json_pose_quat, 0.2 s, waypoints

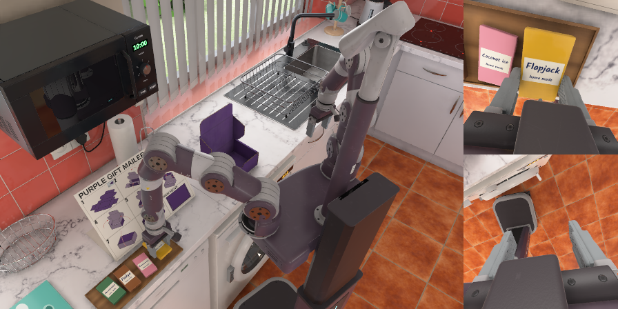R 276 -310 1182, 7 -2 -100, -1 -100 2, 80. L 308 435 957, 0 1 -100, 23 -97 0, 57. Base. Camera -424 696 2137, 57 -45 -69, -61 -79 2
{"right": {"position": [0.276, -0.310, 1.182], "rotation": [0.009, 0.999, -0.004, 0.034], "gripper": 0.080}, "left": {"position": [0.308, 0.435, 0.957], "rotation": [0.003, -0.993, -0.116, -0.002], "gripper": 0.057}, "base": [0.000, 0.000, 0.000]}

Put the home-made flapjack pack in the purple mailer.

{"right": {"position": [0.275, -0.311, 1.182], "rotation": [0.008, 0.999, -0.004, 0.034]}, "left": {"position": [0.312, 0.410, 1.006], "rotation": [0.003, -0.994, -0.112, -0.001], "gripper": 0.049}, "base": [0.000, 0.001, 0.000]}
